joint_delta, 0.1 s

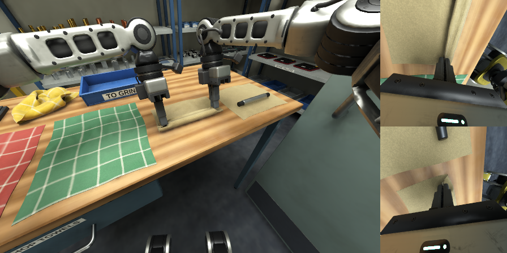R joints 111 11 -115 59 -56 101 -72, 497 -109 874, -28 -13 -95, -87 -39 31, 2. L joints 101 26 -92 88 118 -94 -3, 417 62 874, -28 -14 -95, -87 -38 31, 2. Torso joints 242. Base. Head -3 43. Camera 123 -4 1120, 73 -4 -68, -5 -100 0

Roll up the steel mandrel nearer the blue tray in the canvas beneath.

R504512502525494476510503 L503499495509485504507503 B500500500 E501500
